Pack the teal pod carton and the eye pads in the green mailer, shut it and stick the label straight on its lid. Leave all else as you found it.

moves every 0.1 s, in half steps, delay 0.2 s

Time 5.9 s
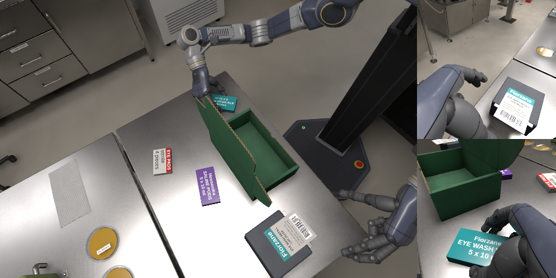C564 R495677370557579477470494405054t515511625i523580626m506580626r490540566l479539560e535667440 L559638263434574511517500599096t515512623i524395624m506394625r490460566l478461559e670617259

Rt501511498i500494499m499494498r500500497l500500497
R502500500t501515498i499493500m499492498
Rr500500497
Rt501517498i499491499m500490498r500500497l501500497
hold
Rr500500497
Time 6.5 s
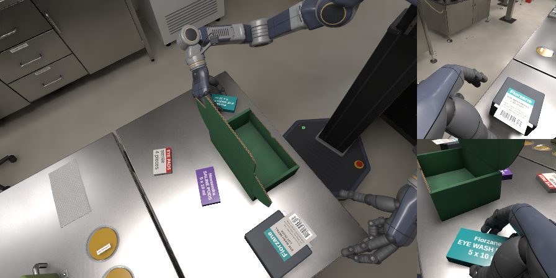C564 R495677370557579477470494405051t515512624i523579625m506579625r490540562l479539556e535667440 L559638263434574511517500599096t515512623i524395624m506394625r490460566l478461559e670617259

Rr500500497l500500498
R502494500
R504486500r500501497l500501498
R506472498
R506458496500502500500
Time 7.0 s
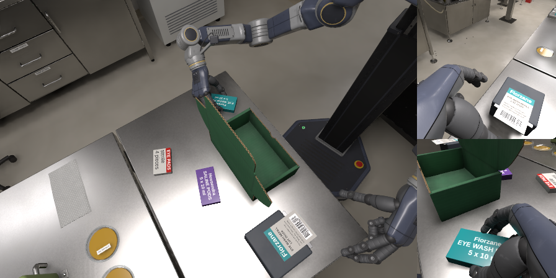C564 R495676370557579477470494405051t515512624i524578625m507578625r491540559l479539553e535666440 L559638263434574511517500599096t515512623i524395624m506394625r490460566l478461559e670617259

R512442490500504500500
R522430480500508500500t500517498r499501499l500501499e486482506
R534424460500512500500e486484502
R543428440500514500500e484488492
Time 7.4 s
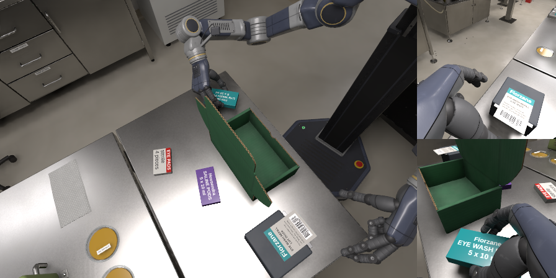C564 R497666368557579476468494406051t515512624i524578625m507578625r491541557l479540552e533664440 L559638263434574511517500599096t515512623i524395624m506394625r490460566l478461559e670617259

R551444420500514500500e484494482
R553466406500516500500t501517498r500502499l500501500e484500472
R555486398498518500500e488508466
R555500398498518500500e488510462
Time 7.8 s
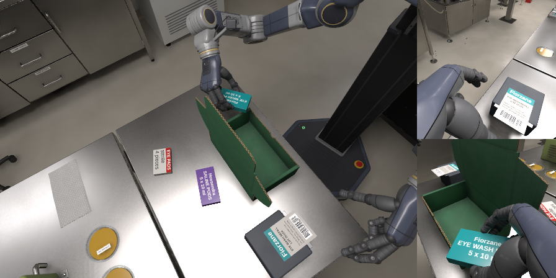C564 R506652353553579470458495409051t515512624i524578625m507578625r490542556l479541551e530661439 L559638263434574511517500599096t515512623i524395624m506394625r490460566l478461559e670617259

R555508398500518500500e486508456
R551510400500518500500e484504452
R543508412498514500500e484500452
R533506426498510500500e484498456
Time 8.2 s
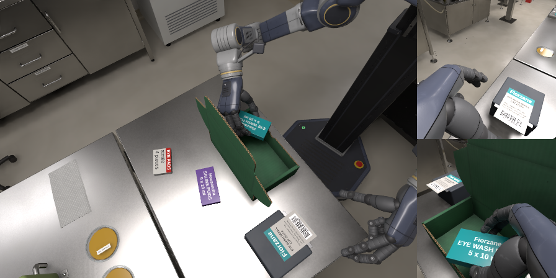C564 R518653330549579464446495416051t515512624i524578625m507578625r490543556l478542551e526663430 L559638263434574511517500599096t515512623i524395624m506394625r490460566l478461559e670617259

R522504450498508500500
R512502474
R506500490500502500500
hold
